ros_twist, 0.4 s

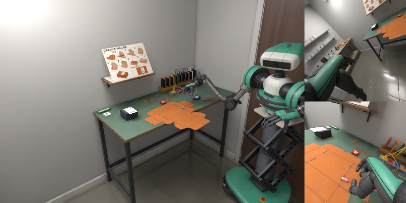R 453 -545 971, 34 22 -91, 57 -82 1, 14, tips 17 27 107, 17 67 108, 6 44 74, -10 40 66, -21 39 60. L 368 345 1128, 24 -14 -96, -84 46 -27, 96, tips 15 12 123, 21 -106 124, 4 -106 125, -13 -107 122, -28 -104 102. Base. Camera 1252 1111 1763, -25 -87 -42, -96 29 -4

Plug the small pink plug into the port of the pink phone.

right_twist: {linear: {x: 0.001, y: 0.000, z: 0.000}, angular: {x: 0.00, y: 0.00, z: 0.00}}
right_gripper: {position: 0.014}
right_thumb: {thumb_x: 0.000, thumb_y: 0.000, thumb_z: 0.000}
right_index: {index_x: 0.000, index_y: 0.000, index_z: 0.000}
right_middle: {middle_x: 0.000, middle_y: 0.000, middle_z: 0.000}
right_ring: {ring_x: 0.000, ring_y: 0.000, ring_z: 0.000}
right_little: {little_x: 0.000, little_y: 0.000, little_z: 0.000}
left_twist: {linear: {x: 0.001, y: -0.001, z: 0.000}, angular: {x: 0.00, y: 0.00, z: 0.00}}
left_gripper: {position: 0.096}
left_thumb: {thumb_x: 0.000, thumb_y: 0.000, thumb_z: 0.000}
left_index: {index_x: 0.000, index_y: 0.000, index_z: 0.000}
left_middle: {middle_x: 0.000, middle_y: 0.000, middle_z: 0.000}
left_ring: {ring_x: 0.000, ring_y: 0.000, ring_z: 0.000}
left_little: {little_x: 0.000, little_y: 0.000, little_z: 0.000}
cmd_vel: {linear: {x: 0.000, y: 0.002}, angular: {z: -0.006}}
